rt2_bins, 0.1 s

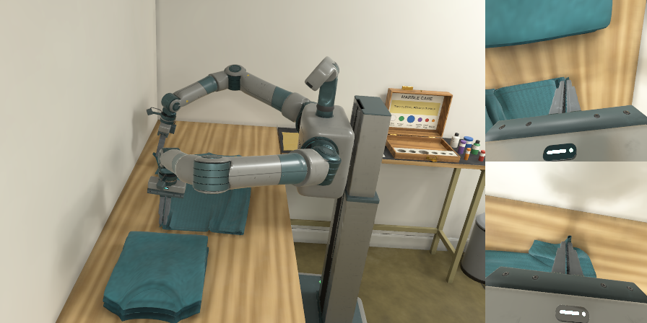R 744 -275 61, 23 1 -97, 6 -100 1, 4. L 615 221 30, 11 0 -99, 99 5 11, 4. Base. Camera 294 1627 977, 3 -90 -44, -100 -6 6

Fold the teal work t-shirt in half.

0 119 128 134 128 123 128 243 125 128 130 128 123 128 255 128 128 128
